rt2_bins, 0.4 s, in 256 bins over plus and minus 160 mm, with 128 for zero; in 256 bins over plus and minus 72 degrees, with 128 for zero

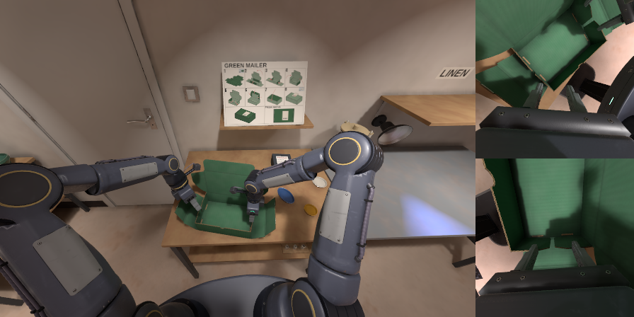R 418 -127 86, 1 0 -100, 96 -26 1, 68. L 442 118 170, -13 -29 -95, -86 -44 26, 48. Base. Camera 53 -10 767, 73 -10 -68, -13 -99 0

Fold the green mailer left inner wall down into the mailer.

0 128 128 128 128 128 128 94 164 187 120 130 143 169 112 128 128 128
